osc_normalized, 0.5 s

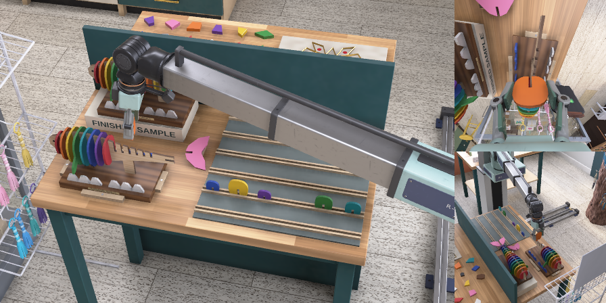R 1024 -248 184, 15 3 -99, -16 99 0, 60. Base. Camera 412 955 1384, 20 -68 -70, -97 -25 -4

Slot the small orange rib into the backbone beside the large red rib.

[0.234, 0.057, -0.079, 0.002, 0.001, -0.145, -0.04, 0.000, 0.000, 0.000]
